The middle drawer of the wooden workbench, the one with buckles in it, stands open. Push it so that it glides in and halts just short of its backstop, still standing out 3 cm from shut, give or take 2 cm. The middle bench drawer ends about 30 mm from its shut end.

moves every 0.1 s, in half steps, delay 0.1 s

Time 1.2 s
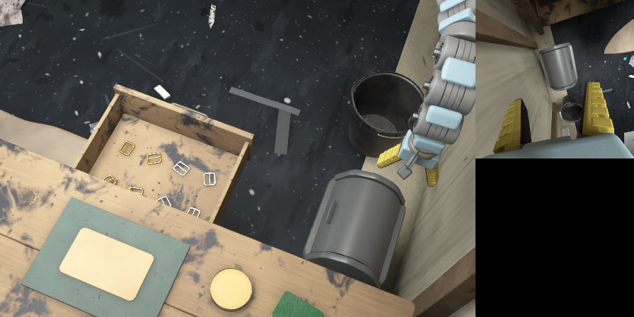C562 R610811406500600500407500537092e628740460

hold
B501500498
B503500491
B505500482
B508500473
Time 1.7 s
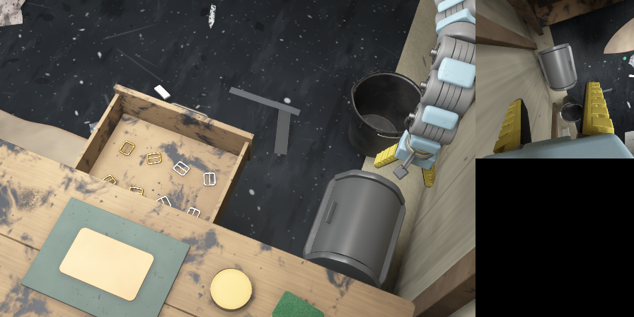C562 R605811406500600500408500540092e625740459

B511500464
B513501456
B515502449
B518502443
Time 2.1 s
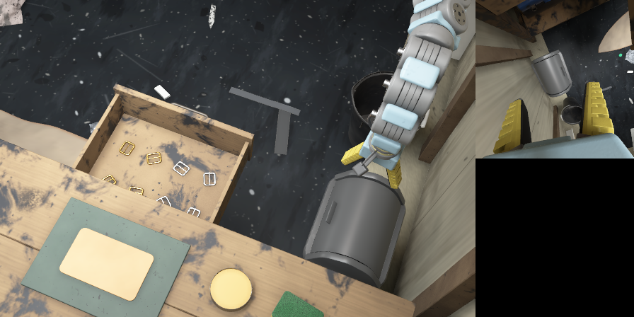C562 R582811406500600500414500552092e608740457

B520503437
B522505432
B523506428
B524508424
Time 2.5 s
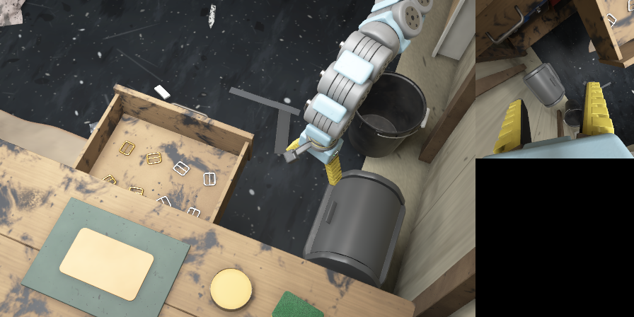C562 R547811411500600500427500568092e583740455

B524510422
B524511421
B523512421
B522514421
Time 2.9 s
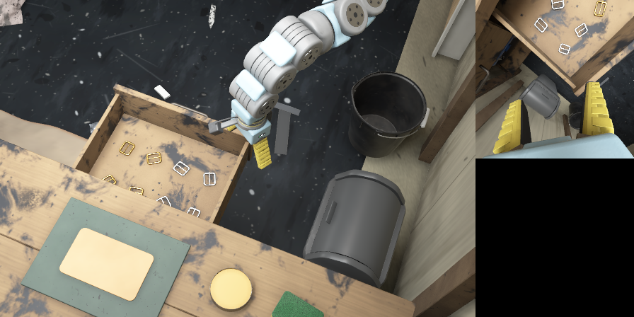C562 R509811425500600500446500584092e555740459

B521515423
B519515426
B517515430
B514515435
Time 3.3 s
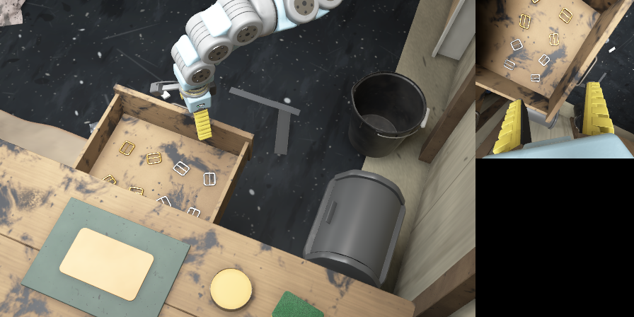C562 R481811446500600500467500594092e533740468

B512515440
B511513447
B509511454
B506510462
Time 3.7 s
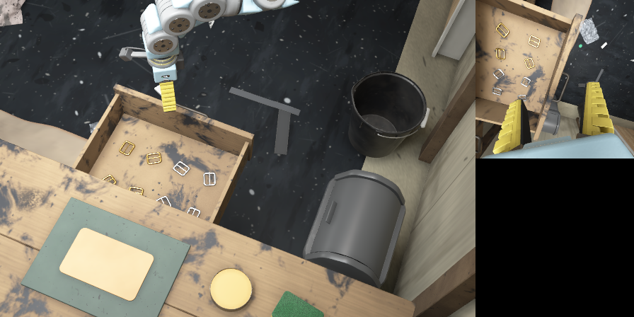C562 R465811463500600500483500599092e521740477

B504508470
B503505478
B502503486
hold
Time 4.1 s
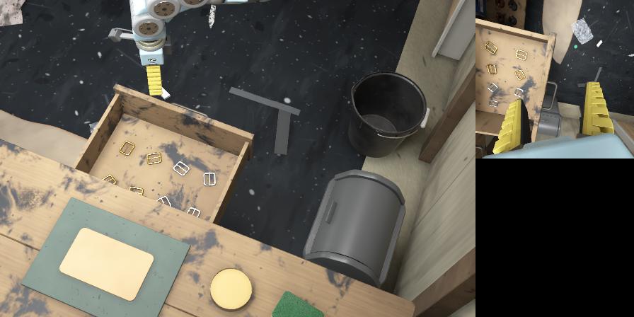C562 R460811472500600500491500600092e516740481

hold
hold
hold
R509512501496492510460
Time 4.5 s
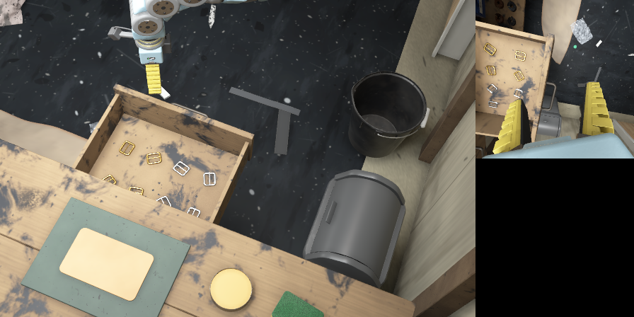C562 R460811472500600500491500600092e516740481

R519524503491484518460
R533534504489482521460
R530532509488480526460e588544481
R532534506489478529460e587548489
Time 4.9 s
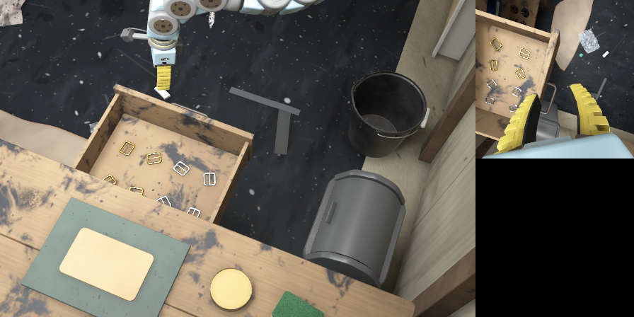C562 R466817473485598490477506597035e532747477

R532534506489478529465e583548501
R530536505489478529500e580550508
R531536503489478529500e575546512
R528534501489480529500
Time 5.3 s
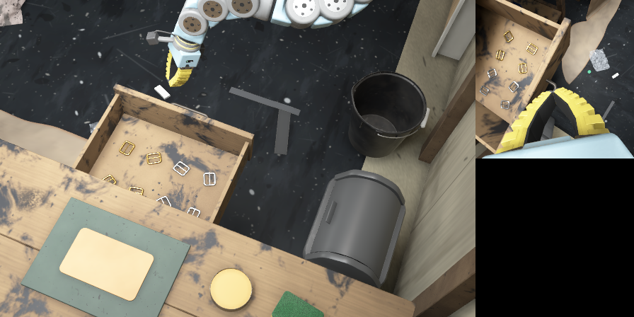C562 R472825474467592477459508591000e549758478

R530536498489478529500
R528534494489478529500
R528534489487480527500
R517530480487480527500
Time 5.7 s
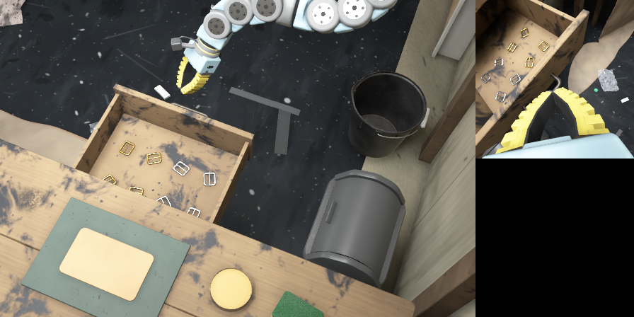C562 R478832473454581463443505582000e563767483

R514528466488478526500
R503520459489480524500
R493512455491486518500
R485504450494490510500
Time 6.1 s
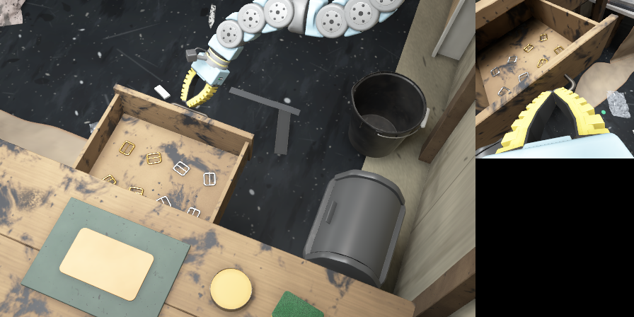C562 R480837465447569450432501573000e568776488

R480500447497496505500
R475500434
R468500413
R462498400e456480460
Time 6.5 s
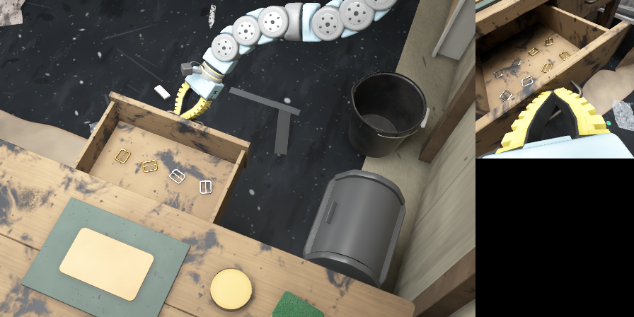C562 R474838452446567449431500572000e563775484

R462498393e449476460
R462496395
R466496405
R471496412e443490492
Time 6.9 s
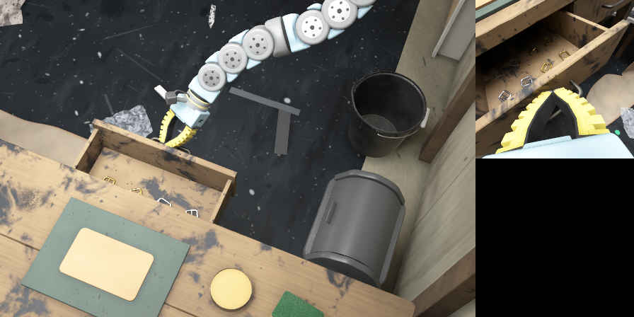C562 R466838432446567449431499572000e551770478

R475496424e446492499
R479496437
R481496440
R481496440
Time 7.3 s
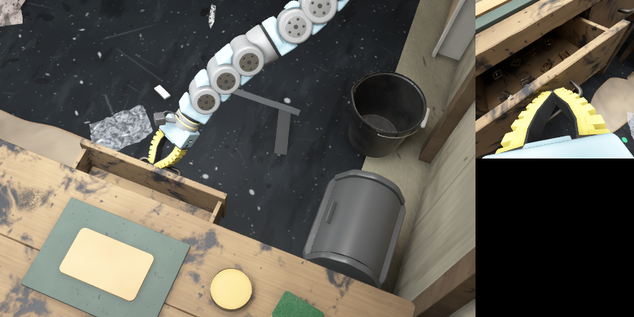C562 R461838419446567449431499572000e539768477

R483498442
R483498442
R483498442
R486496448
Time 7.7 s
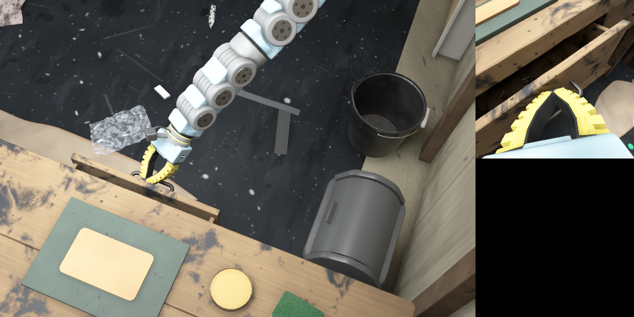C562 R457838408446567449431500572000e529766474

R488496459
R493496474
R498496485
hold
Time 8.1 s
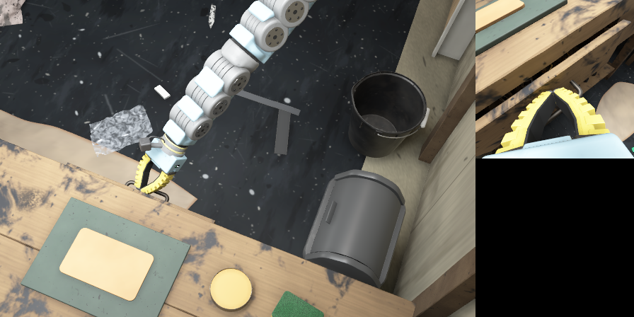C562 R455838404447567448430500572000e525764471

hold
R508492505500500500540
R515486521500500500540
R520488536500498500540
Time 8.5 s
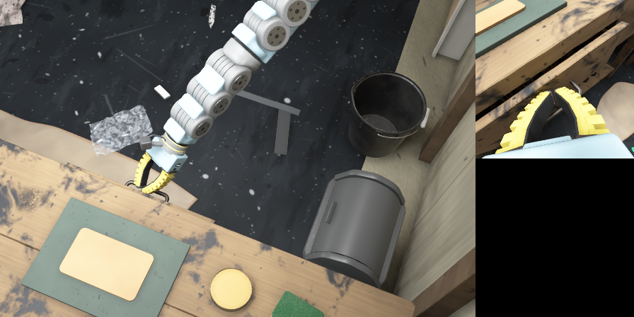C562 R457837406447567449431500572021e529766473

R512484536500498500540
R508480536499500502540
R516484541500500500532
R519484548e565522499
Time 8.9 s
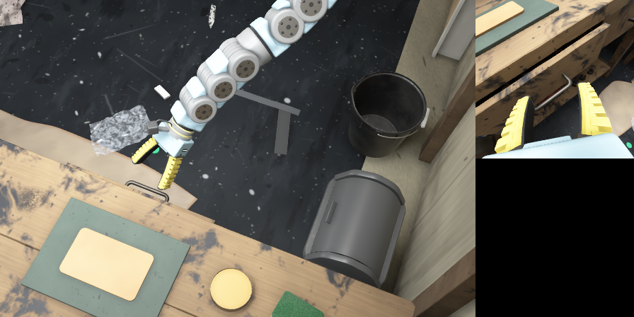C562 R460833415447567448430500572091e540766475

R518484547e559524500
R516474553
R524478563
R526476564
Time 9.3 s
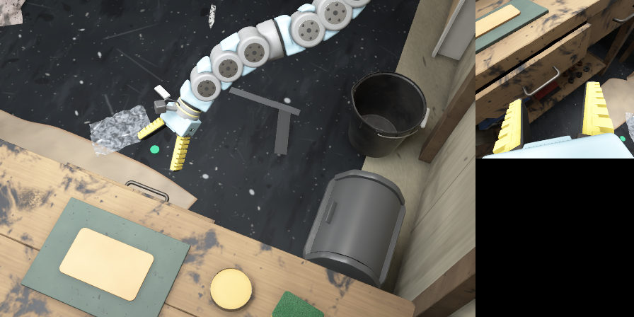C562 R465828428447567448430500571092e552769476

R517484544
R505494515
R499500497
hold
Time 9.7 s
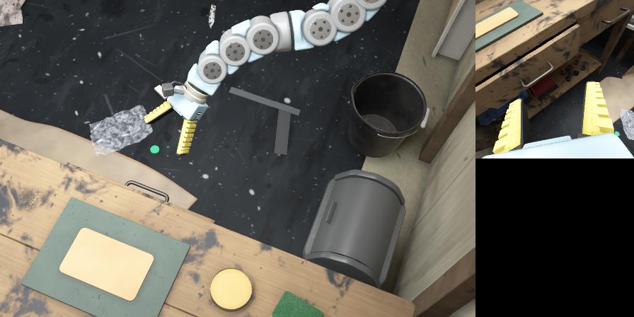C562 R467826433447567448430500572092e556770477

hold
hold
hold
hold
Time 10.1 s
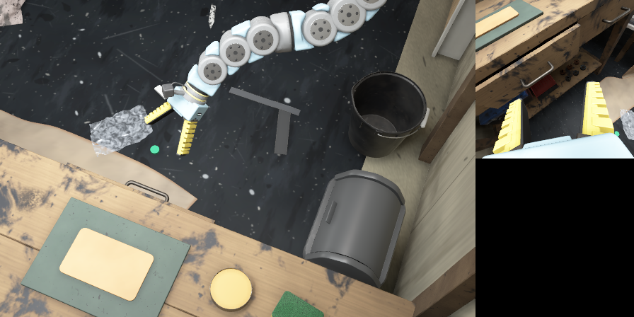C562 R467826433447567448430500572092e556770477

hold
hold
hold
hold
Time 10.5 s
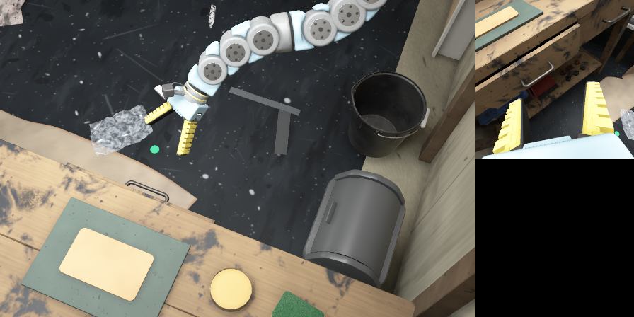C562 R467826433447567448430500572092e556770477

done
